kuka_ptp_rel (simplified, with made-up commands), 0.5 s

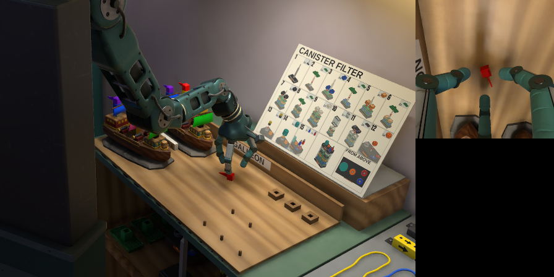R joints 12 25 65 -29 -61 -131, 551 -146 863, 0 0 -100, -61 79 0, 51, tips 0 -34 153, 29 17 152, -29 17 153. Torso joints 790. Base. Camera -795 -590 1705, 82 32 -48, 39 -92 6

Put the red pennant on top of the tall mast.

PTP_REL {A1 -0.01, A2 1.33, A3 -8.69, A4 -2.46, A5 6.37, A6 4.48}
GRIP(33.7)
SET_thumb({thumb_x 0.0, thumb_y 3.9, thumb_z -1.0})
SET_index({index_x -3.8, index_y -2.2, index_z -1.0})
SET_middle({middle_x 5.0, middle_y -2.9, middle_z -2.0})
